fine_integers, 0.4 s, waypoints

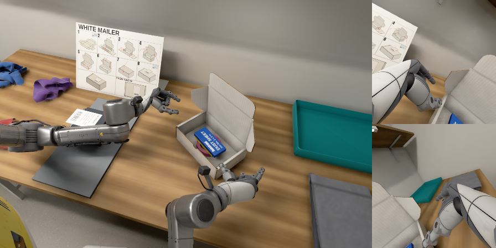R 646 -144 142, 74 49 -46, 58 -81 6, 73, tips 9 -10 133, 17 112 134, 7 47 80, -11 43 72. L 669 196 141, 67 -59 -46, -69 -72 -7, 26, tips 14 -23 134, 16 -82 137, 7 -47 80, -11 -44 72. Base. Camera 266 -282 754, 45 47 -76, 74 -67 3
64560,-14410,14170,-23478,-8058,-14499,7304,878,-987,13307,1663,11162,13447,650,4712,8039,-1085,4342,7161,66901,19614,14063,22403,-9455,14035,2583,1399,-2261,13396,1623,-8231,13743,663,-4697,8029,-1080,-4354,7151,0,0,0

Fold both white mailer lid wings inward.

69380,-14241,19568,-22125,-10273,-12649,5103,1178,694,13417,1668,9763,13528,649,4711,8029,-1087,4342,7151,71469,20398,19469,21234,-11224,12259,2317,1399,-2461,13396,1621,-8069,13742,644,-4702,7971,-1082,-4354,7159,-2,0,-3
